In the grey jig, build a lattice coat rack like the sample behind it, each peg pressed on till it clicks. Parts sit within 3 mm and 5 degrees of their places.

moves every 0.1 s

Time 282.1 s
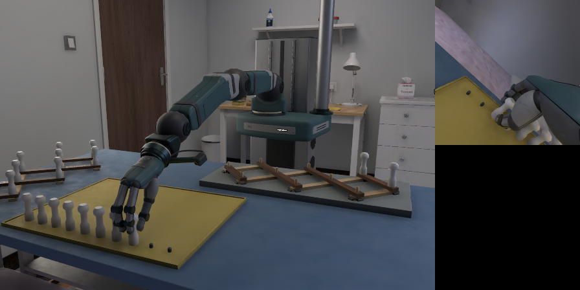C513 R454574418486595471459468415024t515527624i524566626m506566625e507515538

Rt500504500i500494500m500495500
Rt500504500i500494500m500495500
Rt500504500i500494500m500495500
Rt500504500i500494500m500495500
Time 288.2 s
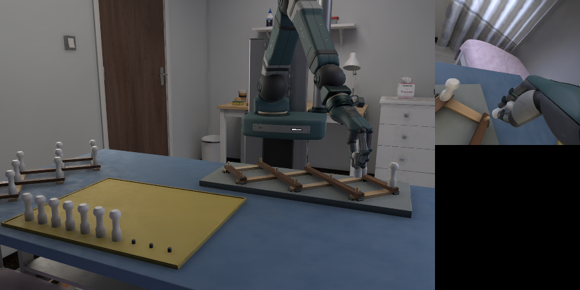C513 R579558467502599488518487402004t515535624i524552626m507555625e557451566

R500511501500500500500
hold
R500501500
hold
hold
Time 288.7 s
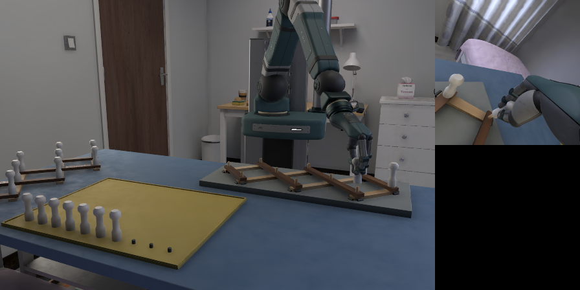C513 R579561467502599487518487402004t515535624i524552626m507555625e557452564

R500503500
R500507499
R500507499t502514496i498495498m499493497
R500504499
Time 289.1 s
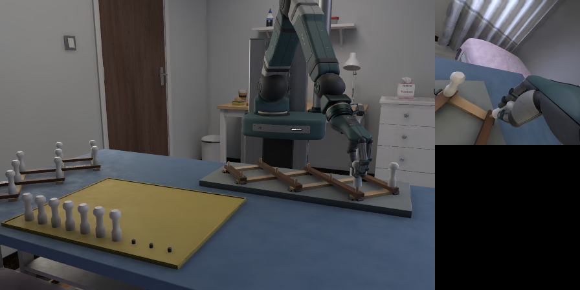C513 R579563467502599488518487402004t515535624i524552626m507555625e557453563

R500502500
hold
R501502501
hold
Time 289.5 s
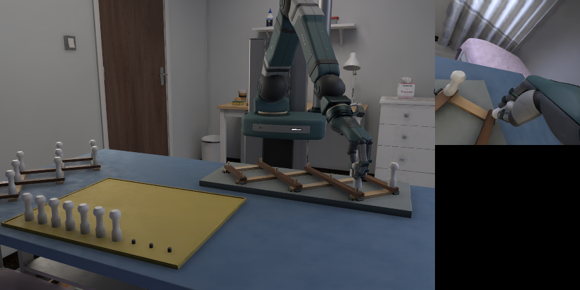C513 R579564467502599488518487402003t515535624i524552626m506555625e557453563

R499502501
hold
R500502500
R501503499
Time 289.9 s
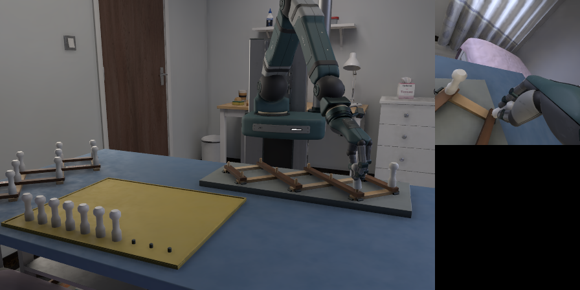C513 R579564467502599488518487402003t515535624i524552626m506555625e557453562

R502503498
R502503499
hold
hold
